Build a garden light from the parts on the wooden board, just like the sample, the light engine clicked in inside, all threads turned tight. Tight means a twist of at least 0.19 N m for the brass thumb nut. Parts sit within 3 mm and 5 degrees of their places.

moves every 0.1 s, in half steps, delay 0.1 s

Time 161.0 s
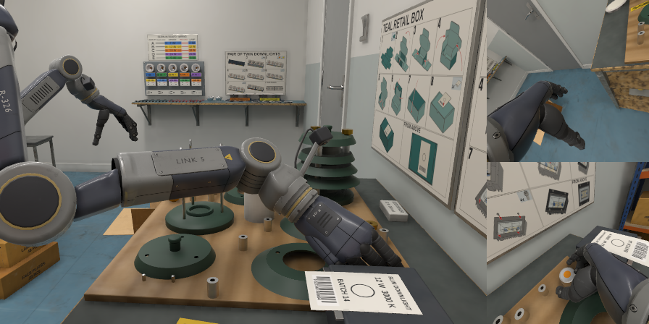C514 R552571368568571520533496406033t515513625i515580625m506543574r490540566l479539560e439541347 L404553518500600500422500438096t515512623i521394624m504394625r487393622l472396602e348550455

Rt500504500i500496500
R498526482t500505500i500495500
Rt500505500i500495500
Rt500505500i500495500
Rt500504500i500495500
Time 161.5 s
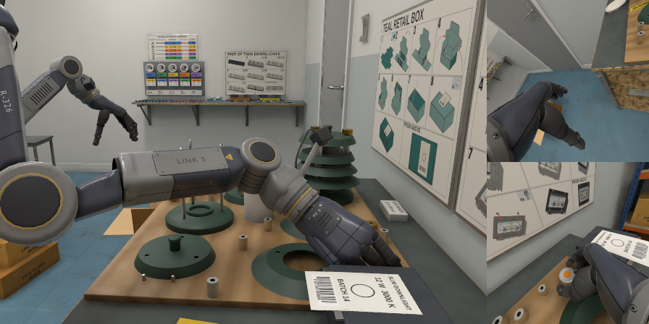C514 R552571368567571520532495406026t515518625i515575626m506543574r490541566l478539560e439541347 L404553518500600500421500438096t515512623i521394624m504394625r487393622l472396602e348550455

Rt500505500i500495500
Rt499505500i499495500
Rt499505500i499495500
Rt500505500i500494500
Rt500506500i500494500
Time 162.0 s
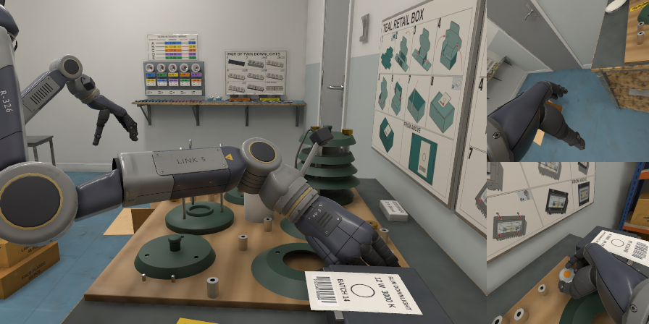C514 R552571368568571520532495405016t515525625i515569626m506543574r490541566l478539560e439541347 L404553518500600500421500438096t515512623i521394624m504394625r487393622l472396602e348550455

Rt500506500i500493500
Rt500506500i500493500
Rt500506499i501492499
Rt500506499i501491499
Rt500505500i501493500
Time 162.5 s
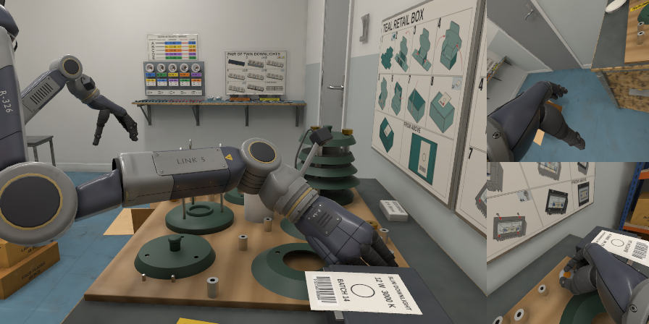C514 R552571368568571520532495405002t515534624i516559626m506543574r490541566l478539560e439541347 L404553518500600500421500438096t515512623i521394624m504394625r487393622l472396602e348550455

Rt500499500i500495500
Rt500499500i501495500
Rt501512496i502488495m500500499r500500499l500500499
R498522482t503527489i505475487m501500497r500500497l501500497
R498504482t505539479i508466476
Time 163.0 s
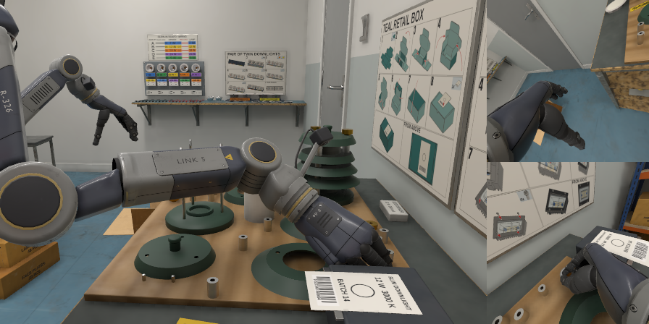C514 R552571368567571520532495406000t515538624i517549624m506543574r490541566l478539559e439541347 L404553518500600500421500438096t515512623i521394624m504394625r487393622l472396602e348550455

R496478483t504532483i506472482m500500497r500500497l501501497e482504488
R488442489510494493500t504522489i505480488m500500497r500500497l501501497e480504484
R475416502507488493500t504513494i502488494m500500497r500500497e477504487
R452422529505478497500t503504498i502496498m500500497r500500497l500500498
R437438549502474499500t502497500i500502501m500500497r500501497l500500498
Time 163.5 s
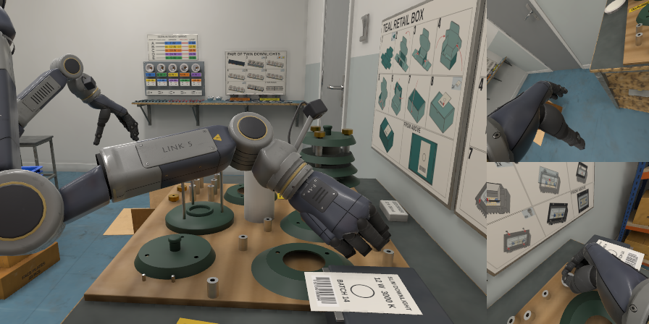C514 R548558368568569526537499407000t514541622i520549624m506543569r490540561l479540555e436542344 L405552517500600500421500438096t515512623i521394624m504394625r487393622l472396602e349550455

R430452558502472499500t500497500i497503501m500500497l500500498
R429460559502470499500m500501498l500501499e445518515
R429462559500470500500t500497501i499502501m500500508r500499507l500499506e449516517
R426462558500470500500e450516526
R426462558500470500500t500499501i499500500e449516536
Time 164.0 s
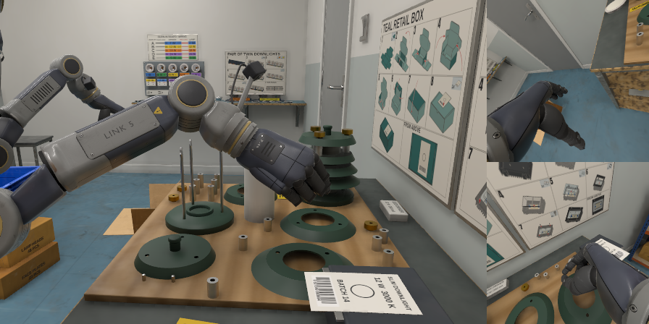C514 R528546384558568544560500420000t514537623i518553626m506543570r490540562l478540556e422547348 L405553517500600500421500438096t515512623i521394624m504394625r487393622l472396602e348550455

R428460557500470500500e447516557
R427460560501470502500i500499500e445512572
R426462558500470500500t501498500e452506565
R428464557500470500500t502514495i503484493m500500499r500500499l501500499
R428462557500470500500t501501501i500499500m499500500r500500501l500500501
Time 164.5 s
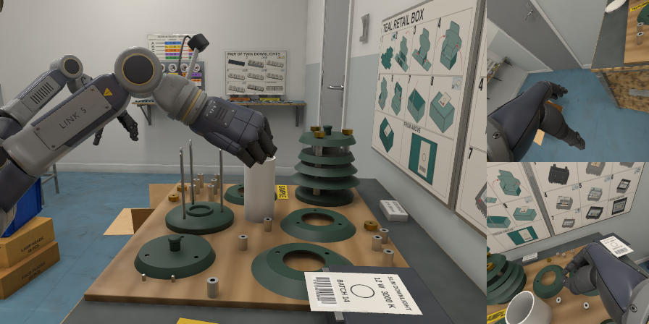C514 R507535401544568559580500440000t515536623i517552626m506543574r490540566l478539559e407550363 L404553517500600500421500438096t515512623i521394624m504394625r487393622l472396602e348550455

R428462557500470500500t500500501m500500501
R428462557501470502500t500500501m500500501r500500501l500500501
R428464557501470502500t500503501i498500500
R431470555500472500500t500504501i499499500
R447492542500478500500t500505500
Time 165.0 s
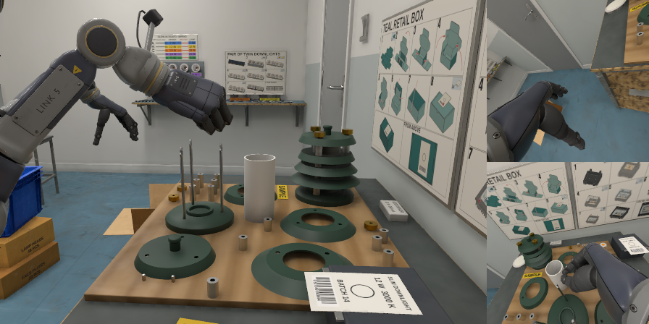C514 R487525417526568568594500465000t515539625i517552626m506543575r490540566l478539560e404550366 L404553517500600500421500438096t515512623i521394624m504394625r487393622l472396602e348550455

R465514528502486499500t502515494i503484494m500500499r500500499l500500499
R474526522502488499500t503521491i504477490m500500497r500500497l501500497
R476536518500490500500t501511496i501486495
R486558507t501501499i498499499m500500497r500500497l501501497
R494572499t502500500i499500500m500500497r500500497l500500498
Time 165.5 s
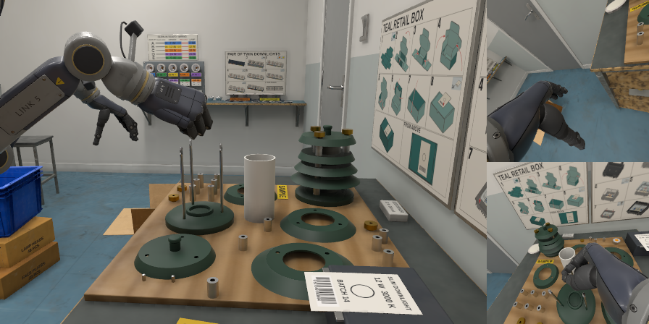C514 R478531425517568571597500477000t513541624i517550625m506543572r490540564l479539557e385545379 L404553518500600500421500438096t515512623i521394624m504394625r487393622l472396602e348550455

R499564496i500502500m500500498r500501499l500500499
R501544497t501503499i500501500m500500501r500501501l500500501
R499522498t501506498i501497499m500500501r500501501
Rt501503499i501500500m500500501
Ri500501500m500500501r500500501l500500501
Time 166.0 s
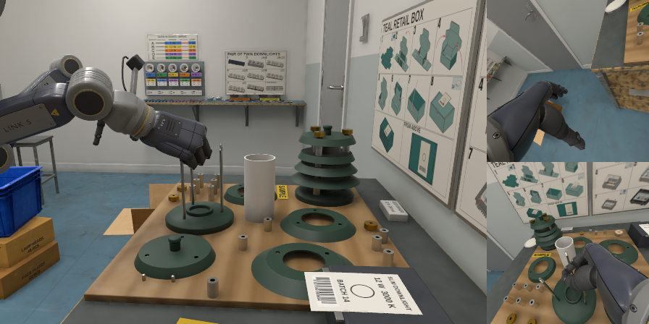C514 R478543425517568571597500477000t514539624i518549625m506543571r490541563l479540557e371538382 L404553517500600500421500438096t515512623i521394624m504394625r487393622l472396602e348550455

hold
Rm500500501
Rm500500501r500500501
hold
hold
R499500498l500500501
hold
hold
hold
Rt501503499
hold
hold
Ri500501500
Rl501500499
Rr500500499
hold
Rm500500499
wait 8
Ri501502500
hold
Ri500502500
hold
hold
hold
hold
hold
hold
hold
Rt500503498
hold
hold
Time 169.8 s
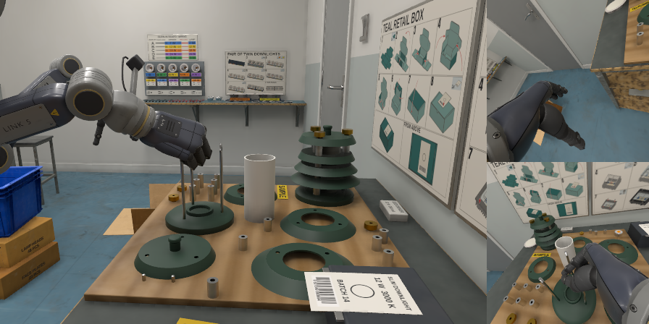C514 R477543425517568571597500477000t514538624i518549625m506543571r490541564l479540558e371538382 L404553517500600500421500438096t515512623i521394624m504394625r487393622l472396602e348550455

Rt501504499i500501500m500500499r500500499l500500499
Rm500500498r500500498l500500498
Rm500500498r500500498
Rm500500498r499501498
Rl500500499
R501498497i501501500
R501480497t501499500i500507502m500500501l501500500
R499458498t500485501i499522503m500500503r500500502l500500502
R507436493500504500500t500474500i498531502m500500505l500500503e558530497
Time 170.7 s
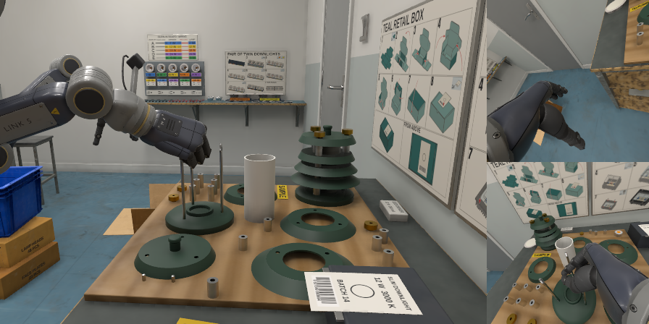C514 R478542425517568571597500477000t514538624i519549625m506543569r490541561l479540555e372539382 L404553517500600500421500438096t515512623i521394624m504394625r487393622l472396602e348550455

R518422483500508500500t500475500i497530500r500500502e598546481
R538450463500518500500t501485499m500500503r500500502l500500502e597540472
R559492444500528500500t501495500i499506498r500500502e566524476
R571516436501534502500e541512485
R572526435500536500500i500498499r500499501e532506486
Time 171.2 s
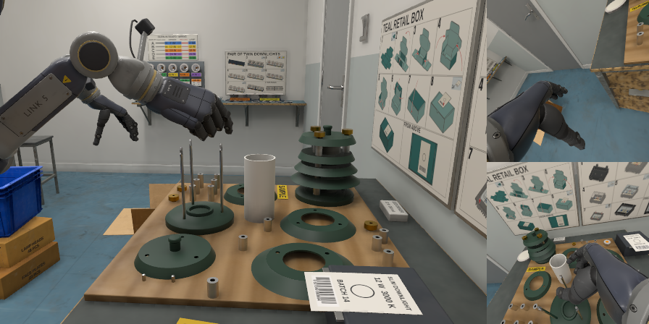C514 R487529417527568568593500464037t514511624i516583627m506543574r490541564l478540559e392548377 L405553517500600500421500438096t515512623i521394624m504394625r487393622l472396602e348550456

R572530438500536500500t500501500l501499501
R570532439500534500500r500499501
R572534438499534498500t500501500
R572532438499536498500
R570530439500536500500t500501500i499499500
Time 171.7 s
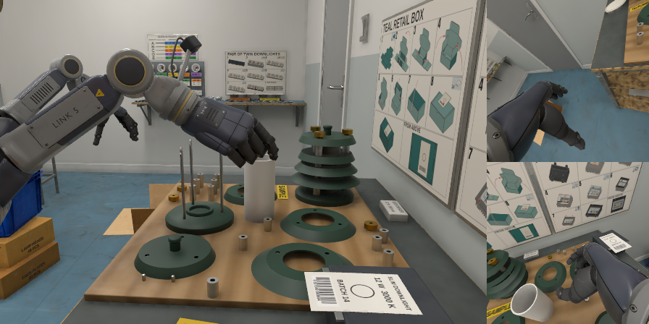C514 R508538400547568555576500435035t514512624i516581626m506543575r490540566l479539560e403550367 L404553517500600500421500438096t515512623i521394624m504394625r487393622l472396602e348550455

R570530439502536499500
R572530438502536499500
R572530438500534500500
R571530441500534500500
R571530441500536500500
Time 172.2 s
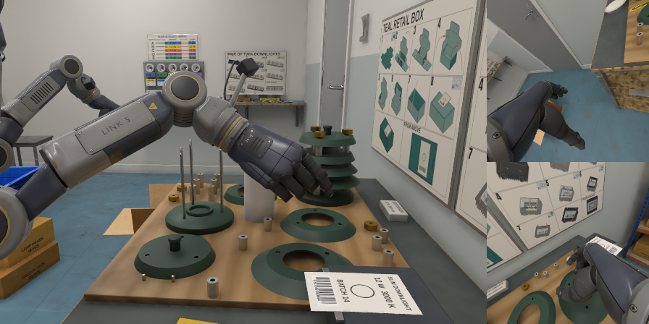C514 R529546383563568537550500414034t515513624i515580626m506543575r490540566l479539560e423547351 L405553517500600500421500438096t515512623i521394624m504394625r487393622l472396602e348550455

R571532441500536500500
R568538443499534498500e567472489
R556552454499528498500
R539566465500520500500
R518564481500510500500
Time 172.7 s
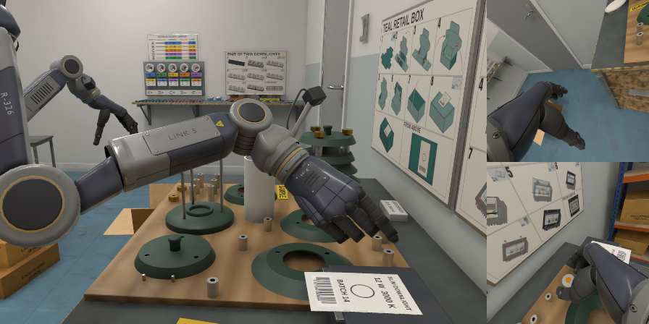C514 R549558367572568515521500402034t515513624i515580626m506543575r490540566l479539560e440541348 L405553517500600500421500438096t515512623i521394624m504394625r487393622l472396602e348550455

R504548495500504500500
R497528499
R496516498
Ri499503499
hold
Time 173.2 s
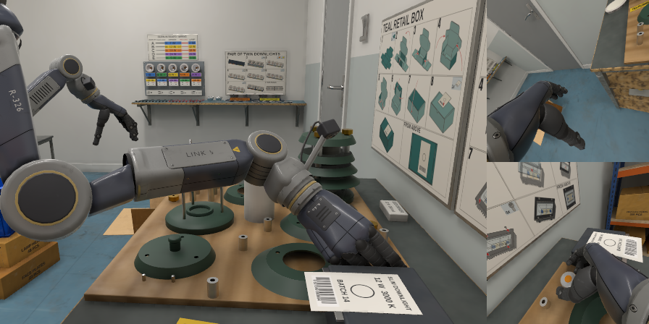C514 R552568365573568511516499401033t515513624i516578626m506543575r490540566l479539560e442540350 L404553518500600500421500438096t515512623i521394624m504394625r487393622l472396602e348550455

hold
R496506493i498504500
Ri498505500
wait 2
R495516489504500502500i498505500
R493528486
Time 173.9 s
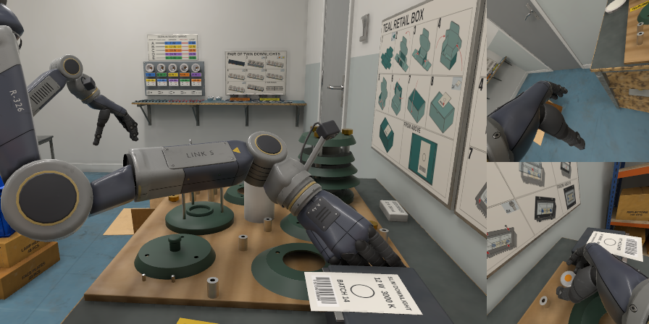C514 R552568365573568511516499401033t514513624i516579625m506543575r490540566l479539560e442541350 L404553518500600500421500438096t515512623i521394624m504394625r487393622l472396602e348550455

R495540484507502503500
R495550484i497504499
R495550484
R496548483i494502499
R498546482i493501499
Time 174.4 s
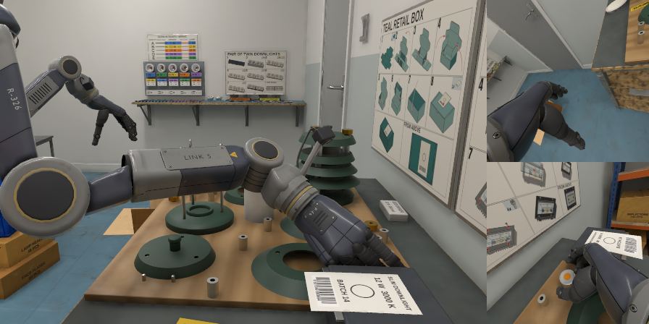C514 R552570365573567509517495402035t514513624i519583626m506543575r490540566l479539560e442541350 L403553518500600499422500438096t515512623i521394624m504394625r487393622l472396602e348550455

Ri492500499
Rt501503500i493500499
Rt500505500i495496499
Ri496496500
Rt500504500i496496500
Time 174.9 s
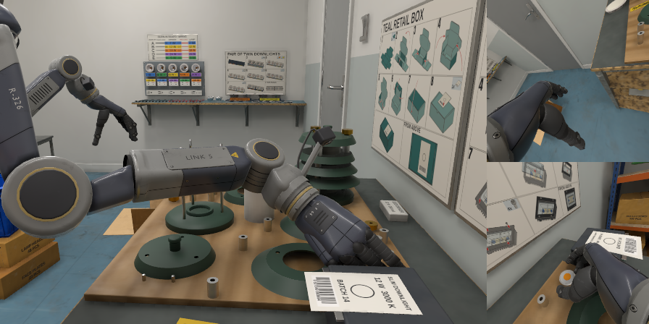C514 R552570365573568508516494402031t515516624i519581626m506543575r490540566l479539560e442541350 L404553518500600500421500438096t515512623i521394624m504394625r487393622l472396602e348550455

Rt500503500i496496500
R497546485t501503500
Rt500503500i495496499
Rt500503500i498495499
Rt500504500i500495500
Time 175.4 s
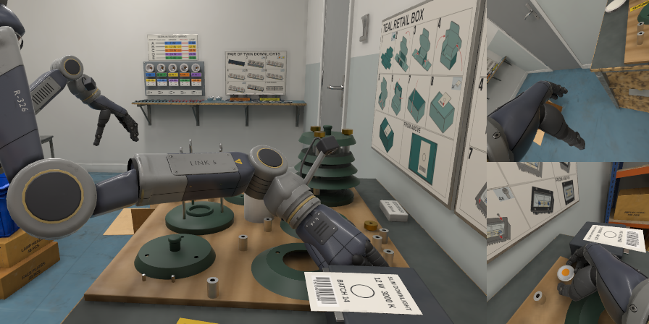C514 R552574365572569508515497401023t515521624i515575625m506543575r490540566l479539560e442541351 L405553518500600500421499438096t515512623i521394624m504394625r487393622l472396602e348550455

Ri500495500
Rt500503499
Rt502521494i503479494m500500498r500500498l500501498
Rt504537486i506464486m500500497r500500497l501500497
Rt505543481i507458480m500500497l501500497
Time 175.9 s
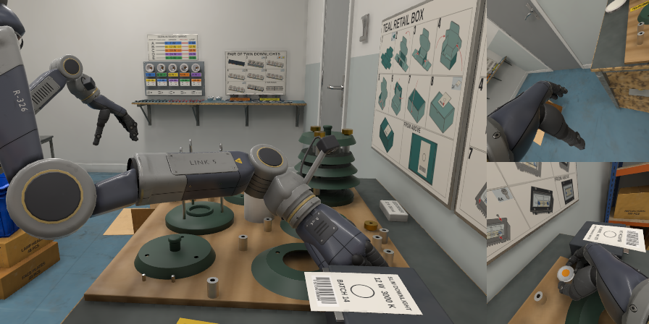C514 R552574365572569509515498401019t515523624i515572625m506543573r490540565l479539559e442541351 L404553518500600500421500438096t515512623i521394624m504394625r487393622l472396602e348550455

Rm500500497r500500497l501500497
R498492482t505543481i508457480m500500497r500500497e490502485
R496470483m500500497l500500498
R491436489506492498500i507457479m500500497r500500497l500500498
R477412501504486499500
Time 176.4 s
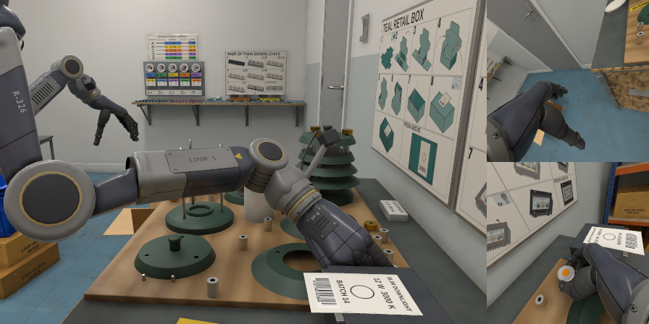C514 R552570365572569510514500401017t515525624i515572625m506543568r490540561l479539555e442541350 L405553517500600500421500438096t515512623i521394624m504394625r487393622l472396602e348550455

R456416524503478498500m500500497r500501497l501501498e463512488
R438436548502470499500e449518495
R430448558500466500500m500500497r500501498l500501498e440522506
R429456559500466500500e436524516
R426460558502464499500e435522521
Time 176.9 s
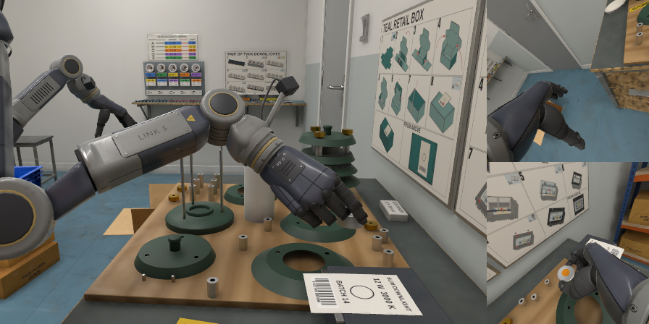C514 R537552375567569528537501407017t515525624i516572625m506543564r490541557l479540552e431545348 L405553517500600500421500438096t515512623i521394624m504394625r487393622l472396602e348550455

R426458558502464499500m500502499r500501499l500501499
R426458558500466500500
R427460560500466500500
R429460559500466500500r499502499
R428460557502466499500
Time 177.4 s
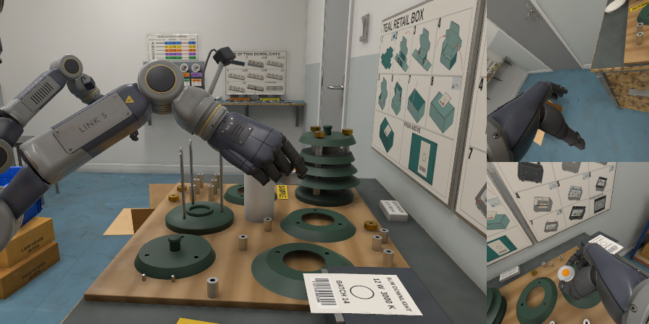C514 R517540392555568548565501424018t515525624i516572625m506545563r490542556l478541551e414550357 L405553517500600500421500438096t515512623i521394624m504394625r487393622l472396602e348550456

R428460557502466499500
R428458557500466500500
R429460559500464500500
R429460559500464500500e486498514
R429462559500466500500e501500497
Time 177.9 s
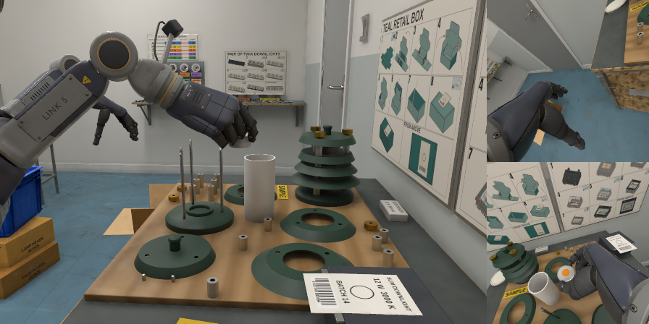C514 R496529409536568564586501450018t515525624i516572625m506545563r490543556l478542551e403550368 L404553517500600500421500438096t515512623i521394624m504394625r487393622l472396602e348550456

R430464558502466499500e519502478
R441486549502472499500e478498514
R460514534500480500500e419484563
R465530528501484502500t506541482i506458481e399472569
R474546519501488502500t506534487i505465486m500500498r500501499l500501499e398462556
